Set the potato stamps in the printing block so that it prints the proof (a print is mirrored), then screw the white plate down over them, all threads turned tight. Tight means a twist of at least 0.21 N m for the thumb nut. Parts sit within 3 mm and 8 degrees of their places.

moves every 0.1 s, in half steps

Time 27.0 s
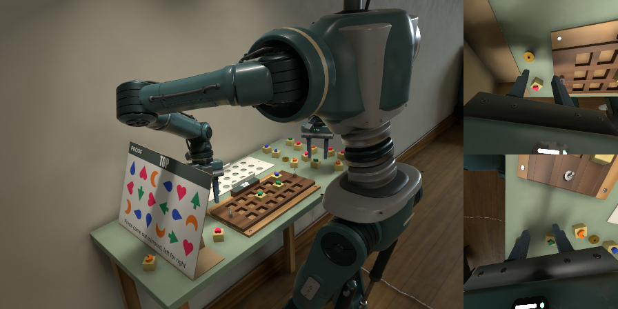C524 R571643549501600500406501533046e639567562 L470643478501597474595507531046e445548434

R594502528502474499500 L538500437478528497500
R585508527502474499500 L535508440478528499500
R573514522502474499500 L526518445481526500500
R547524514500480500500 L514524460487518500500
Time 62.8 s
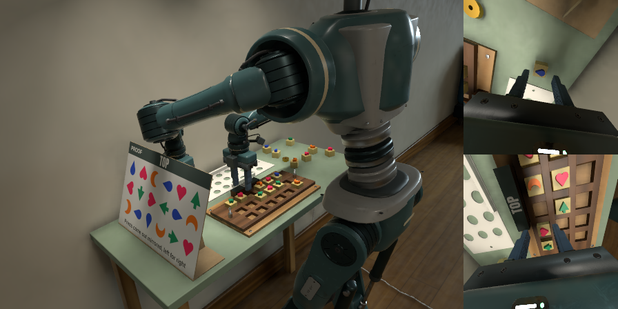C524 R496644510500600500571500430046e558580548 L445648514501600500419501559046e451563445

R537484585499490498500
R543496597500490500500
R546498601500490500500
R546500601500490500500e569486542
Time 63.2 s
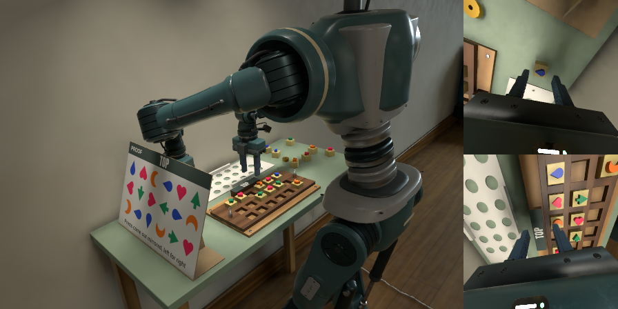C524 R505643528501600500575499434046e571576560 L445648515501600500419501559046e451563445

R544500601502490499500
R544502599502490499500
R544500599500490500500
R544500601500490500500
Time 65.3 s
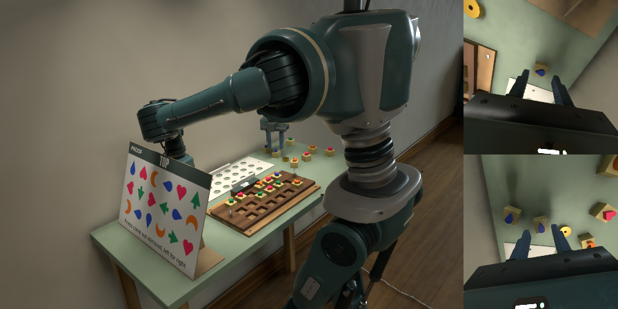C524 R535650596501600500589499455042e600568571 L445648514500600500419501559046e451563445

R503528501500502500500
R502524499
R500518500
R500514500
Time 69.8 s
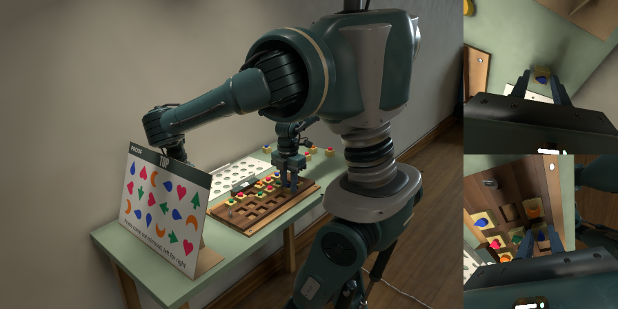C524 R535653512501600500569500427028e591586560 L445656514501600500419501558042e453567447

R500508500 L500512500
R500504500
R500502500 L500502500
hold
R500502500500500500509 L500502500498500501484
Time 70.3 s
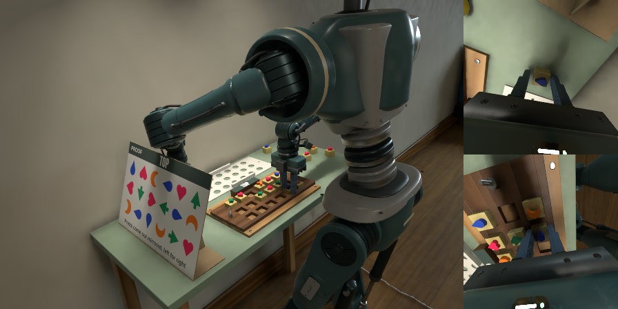C524 R535654512501600500569500427028e591586560 L445657514500600500419501558042e454568447

hold
L500500500500500500500
hold
hold
hold
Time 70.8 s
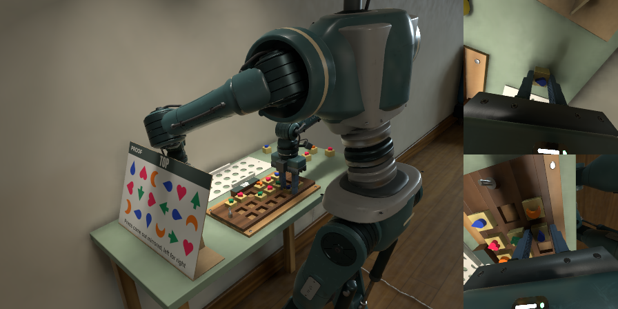C524 R535654512501600500569500427037e591586560 L445657514500600499419501558028e454568447

R500490500 L500490500
R500472500 L500470500
R504458505500500500509 L502446499498502501500e483466493
R511450515500504500500 L508422499496504499500
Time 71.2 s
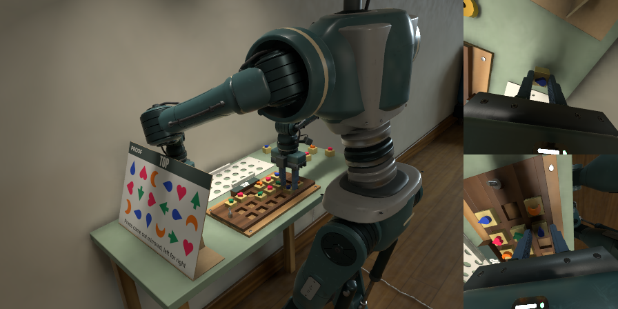C524 R535649512500600500569500427038e591585561 L445651514500600499419501559028e452564446

R527458535500506500500 L525414500494506500500
R541474560502508499500 L551414500494508502500
R555488576500508500500 L571424499496506506500
R561496583500508500500 L582430498498504507500
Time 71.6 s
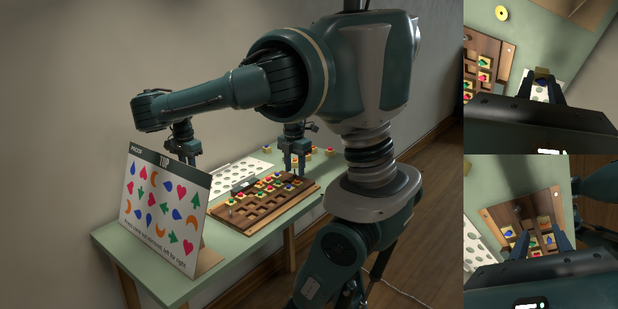C524 R544643524500600501565500424046e603577567 L455633514498600495422501562028e449555444

R562500585500508500500 L585436497499506509500e497466509
R560502585500508500500 L588440492497510511500e500460519
R560500585500508500500 L590446487496512514500
R560500585502508499500 L592454480493516517500
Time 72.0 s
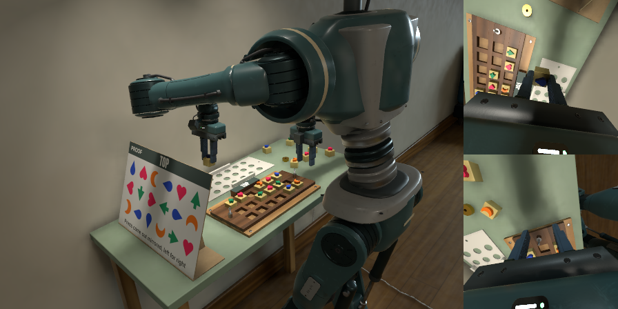C524 R557643542500600500560500420046e623567569 L473620512489599495426495567028e449548448

R560500585502508499500 L595468481493512517500
R563502587499510498500 L599484488492504515500
R563502587499510498500 L603506493493496511500
R561502587500508500500 L605526492495494504500
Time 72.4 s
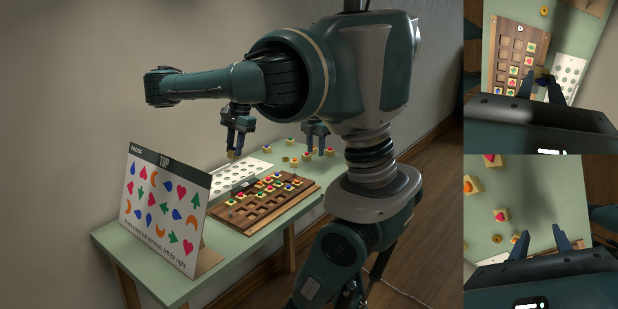C524 R570643560501600500554499416046e638557566 L495616510477597490430490571028e456547461

R560500585502508499500 L600542490500494494500
R562500585502508499500 L594556483506496485500
R559504582500508500500 L586568480508500480500
R556512578500508500500 L581576477509502476500e515556495
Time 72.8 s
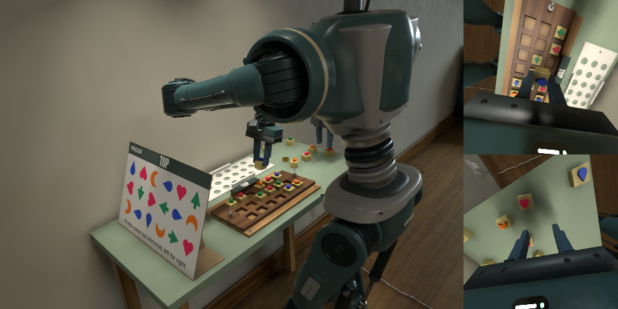C524 R582643576501600500550500413046e646551563 L513625507483598492427493568028e462558468

R544520561500508500500 L569582479509506476500e510556486
R527524535502506499500 L549588484510510480500e510556480
R511520515502504499500 L530580490508508485500e509548482
R504510505 L513556496504504492500
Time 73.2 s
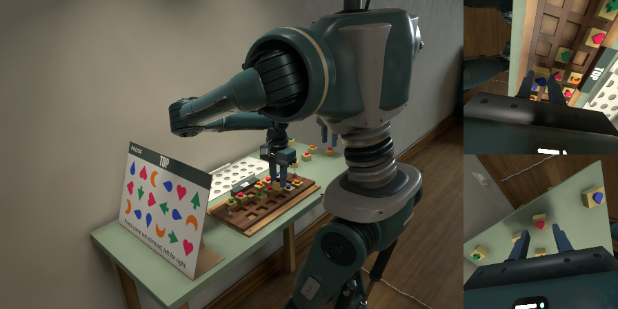C524 R590647588501600501545500411046e646550562 L527645503499600499431500572028e465569465

L502532499
L500512500
hold
hold
hold
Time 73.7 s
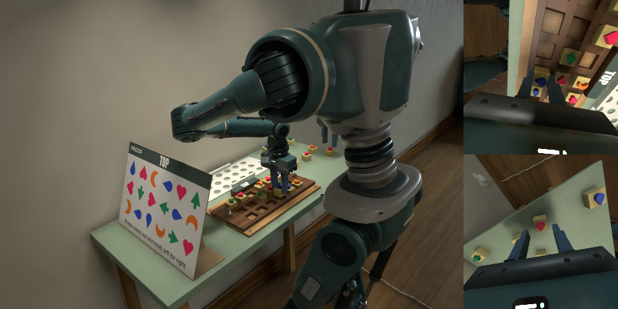C524 R590648588501600501545500411046e646551562 L527649503500600500431500572028e466572464

hold
R500512500499502498496 L499504498499500503500
R502524499499506498500 L499508498
R502532499498506501500 L499514498
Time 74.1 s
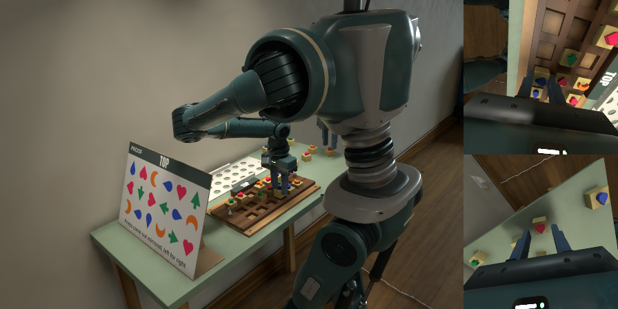C524 R590651588502600500543499410042e645552563 L527650503499600499431500572028e466572464

R502530499498504501500 L500516500
R502524499500502500500 L500516500
R500520500 L500516500
R500514500
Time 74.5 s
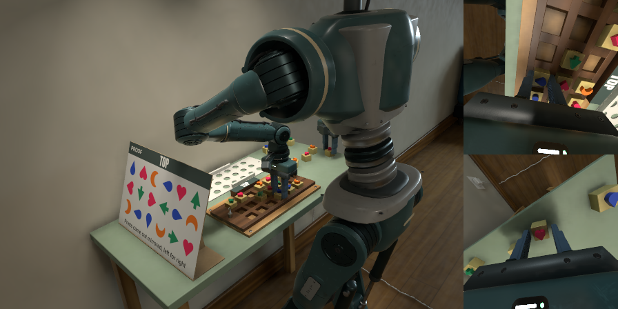C524 R590655588502600500542499409042e643554563 L527653503499600499431500572028e467574464

L502506499
R500502500 L500502500
hold
hold
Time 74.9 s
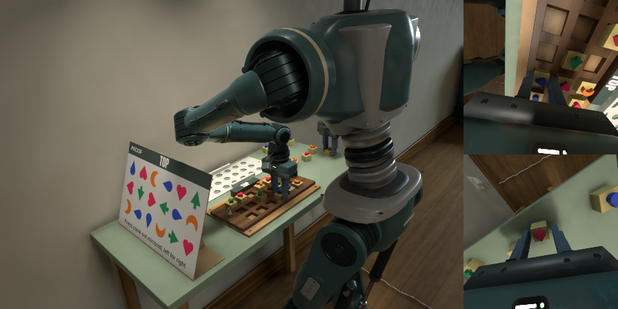C524 R590656588502600500542499409042e643555563 L527654503499600499431500572028e467574464

R500500500500500500484 L500500500500500500509
hold
hold
hold
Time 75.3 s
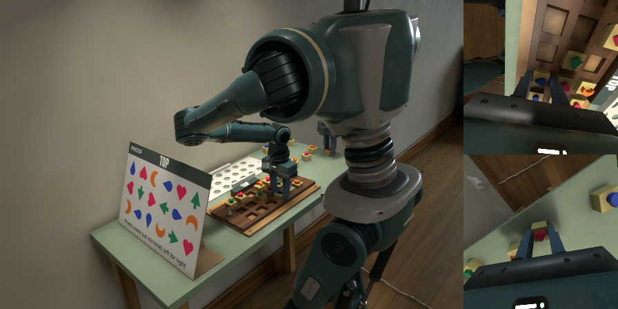C524 R590656588502600500542499409029e643555563 L527654503499600499431500572037e467574464

R500496500 L500498500
R500482500 L500482500
R498462501 L498462501501500502509
R498446501500496500500 L491438503504500505500
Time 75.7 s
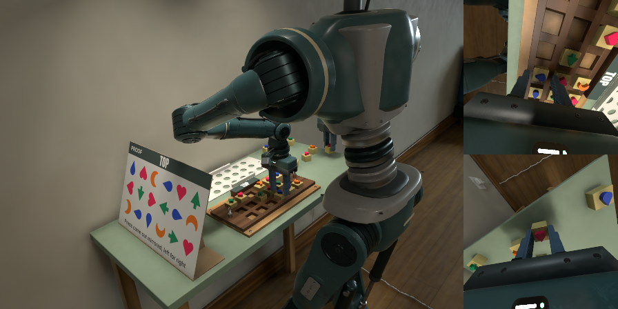C524 R590651588502600500542499409028e644553563 L527649503498600500431499572046e466572464

R494438496500490500500 L479418507506500511500
R483446480500480500500 L465408510503500514500
R471460463500470500500 L453410510499500515500
R454474446500464500500 L444412508497500516500e478430503
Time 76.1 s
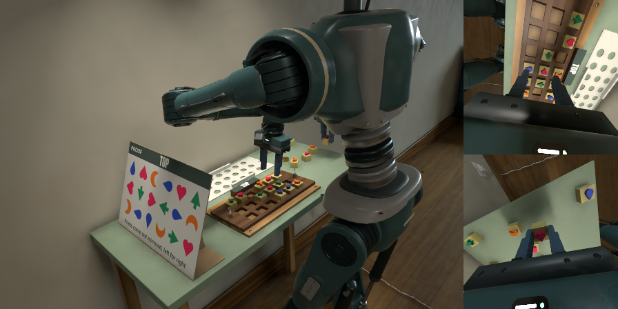C524 R586641582502600500557499418028e647549562 L518629504488599501432491572046e462561465

R444486432500462500500 L444412508494498515500
R436494422500462500500e466518520 L445412506492496509500
R435498418500464500500 L444414502491494503500
R433498419498464501500 L441418499491496499500
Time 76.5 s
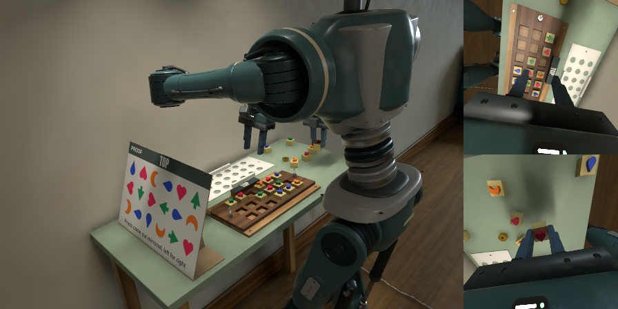C524 R572639566501600501577500437028e641553565 L506610505483598495430492571046e456548463

R435500418497464499500 L435422494492498494500
R433500419500464500500 L429430490494502489500
R432500417500464500500 L423438490497504486500
R432500417498464501500 L418444487504502488500
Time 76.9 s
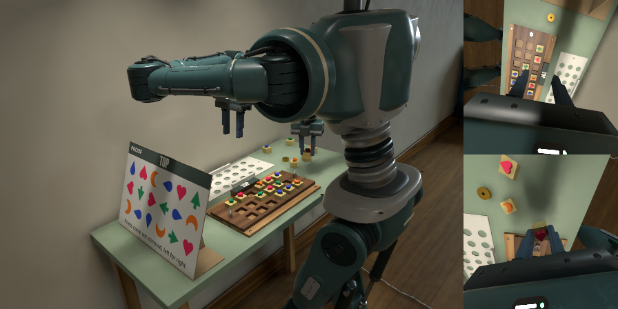C524 R557640548502600501591499460028e627562569 L490596503492599493431499572046e449540450

R434500421498464501500 L417448486511498490500
R434500421500464500500e405536506 L424450481509500491500
R433498419500464500500 L432452479506502492500
R433498419501464502500 L448462484502502493500
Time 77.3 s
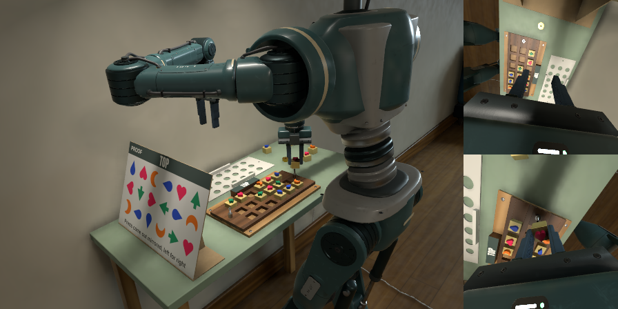C524 R545639533502600501598499482028e607570570 L476586500498600499431499572046e444536432

R435500418500464500500 L469476489501502496500
R435500420500464500500 L485490494
R433500419498464501500
R434500421498464501500 L500500500
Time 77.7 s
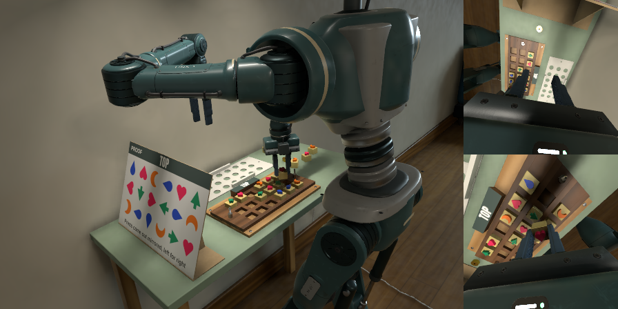C524 R529640513501600501599499512028e585577565 L472583498500600499431501573046e443535428

R434500421500464500500
R433498419501464502500
R433500419501464502500
R434500421500464500500
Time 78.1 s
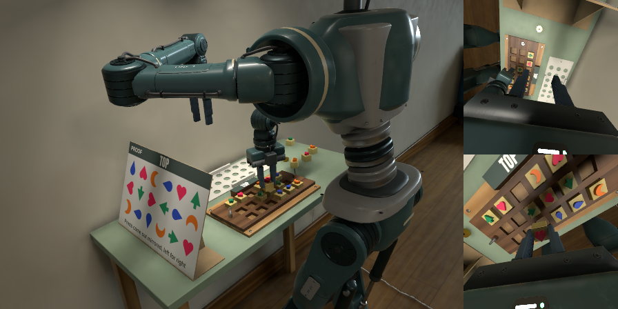C524 R514640496501600501592498539028e564579554 L472583498500600499431501573046e443535429

R434502423500464500500
R441508431498464501500
R451516442499464503500
R468526460499468503500
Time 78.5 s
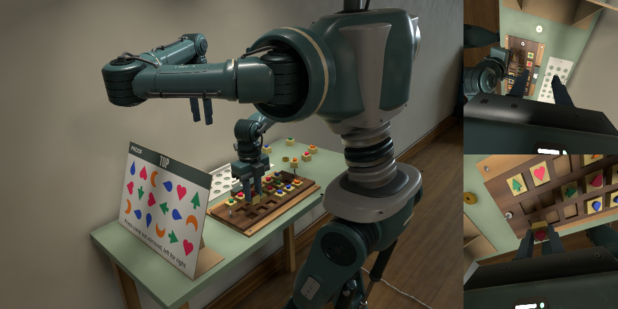C524 R503641483501600501580498559028e549578541 L472583498500600499431501573046e443535429

R482532479500474500500
R492534490500486500500
R499532496
R500520500
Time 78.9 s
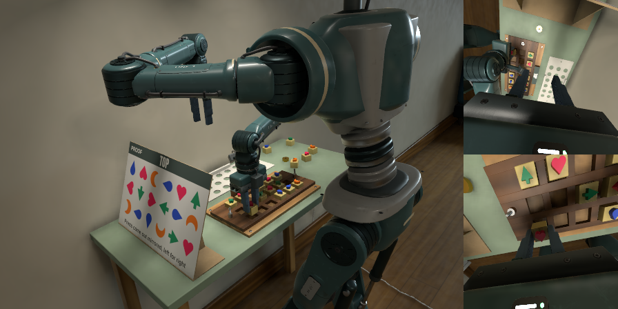C524 R501649480501600501573498569028e547580536 L472583498500600499431501573046e443535429

hold
hold
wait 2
R501504502
R503510501497500499500
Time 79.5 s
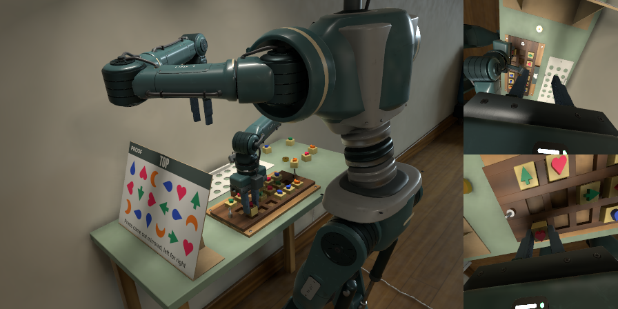C524 R501650480501600501573499569028e547580536 L472583498500600499431501573046e443535429

R503514501
R501516502
R500518500
R499516498
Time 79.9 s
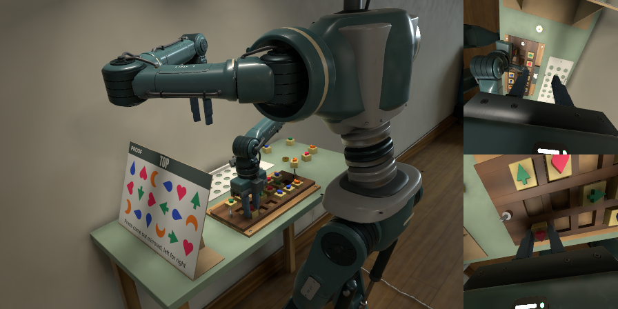C524 R501654480502600500573499569028e548582536 L472583498500600499431501573046e443535429

R499510498
R500504500500500500509
R500502500
hold
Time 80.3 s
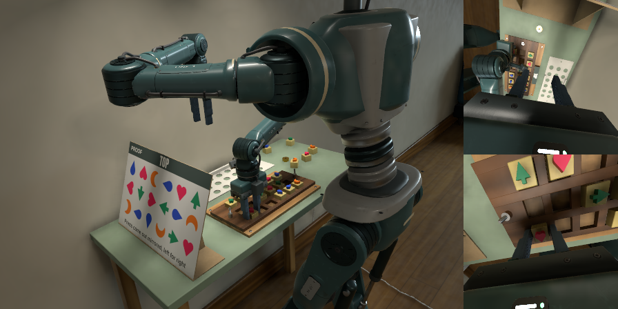C524 R501655480502600500573499569037e548582535 L472583498500600499431501573046e443535429

hold
R500496500
R500482500
R501464504500500500509
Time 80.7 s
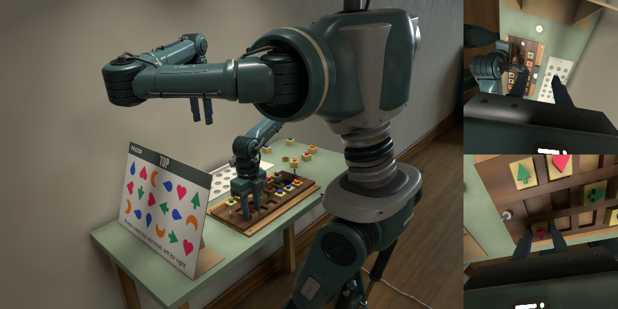C524 R501652480502600500573499569042e548581536 L472583498500600499431501573046e443535429

R506454513500502500500e505486522
R517452526500506500500e513486534
R532464552500508500500e533486554
R546480575502510499500e553486569
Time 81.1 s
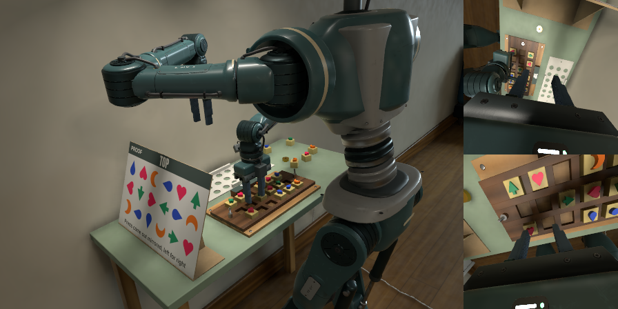C524 R505644486501600500575499566046e552578543 L472583498500600499431501573046e443535429

R554492587500510500500e568488572
R558498590499508498500
R558502590499508498500
R557502589500508500500
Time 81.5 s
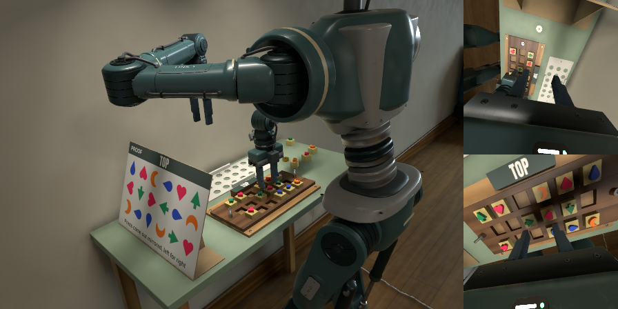C524 R518643508501600500580499560046e567575559 L472583498500600499431501573046e443535429

R558500590502508499500
R556500591502508499500
R555502589500508500500
R557502589500510500500
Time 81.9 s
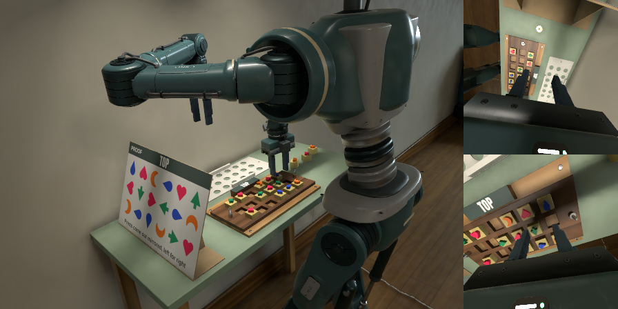C524 R531643527501600500583499555046e586570569 L472583498500600499431501573046e443535429

R557500589500510500500
R556500591500508500500
R556500591502508499500
R556500591502508499500
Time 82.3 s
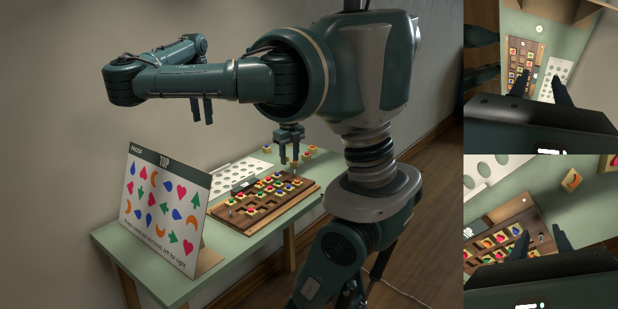C524 R543643547501600501587499549046e605563573 L472583498500600499431501573046e443535429

R556500591500508500500
R556502591500510500500
R556502591502510499500
R555502589502508499500
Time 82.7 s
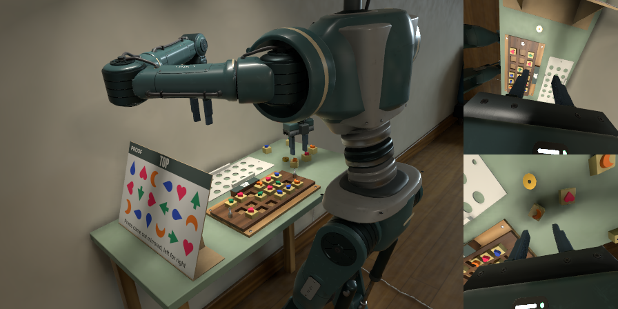C524 R555643566501600501590499544046e621557572 L472583498500600499431501573046e443535429

R552508586500508500500
R547516579500510500500
R535522554500508500500
R518524528502506499500
